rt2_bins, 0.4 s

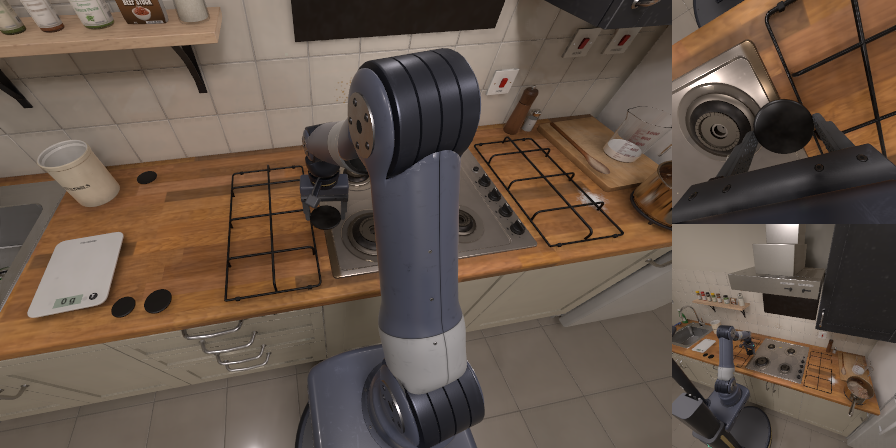R 499 84 94, -1 1 -100, 13 99 0, 81. Base. Head -10 52. Camera 15 142 675, 61 -11 -79, -17 -99 0

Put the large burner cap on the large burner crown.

0 121 66 114 128 128 128 92 128 128 128 128 128
